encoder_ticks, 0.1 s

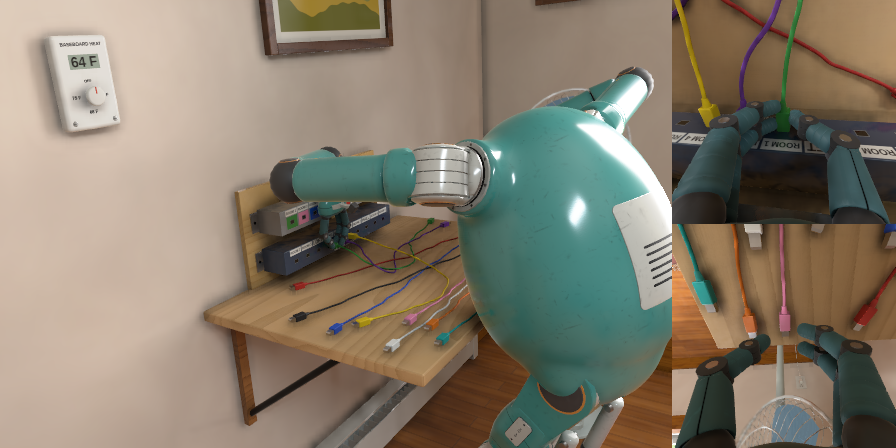R joints 86 110 -84 126 86 -67 23, 362 -435 67, 6 -11 -99, 96 27 2, 29, tips 0 -24 146, 12 23 147, -12 23 146. L joints 97 47 -71 84 83 -81 -20, 580 106 72, 12 -7 -99, -21 97 -9, 8, tips 0 13 145, 12 -11 146, -12 -14 147. Torso joints 432. Base. Camera -639 984 553, 78 -57 -27, -61 -79 -9
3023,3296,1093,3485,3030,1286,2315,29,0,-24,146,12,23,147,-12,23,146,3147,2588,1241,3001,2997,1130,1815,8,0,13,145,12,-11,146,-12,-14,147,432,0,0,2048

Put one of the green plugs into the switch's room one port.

3023,3291,1093,3480,3030,1284,2315,29,0,-24,146,12,23,146,-12,23,146,3149,2584,1241,2980,2990,1136,1804,0,0,-3,138,12,0,141,-12,-1,142,432,0,0,2048
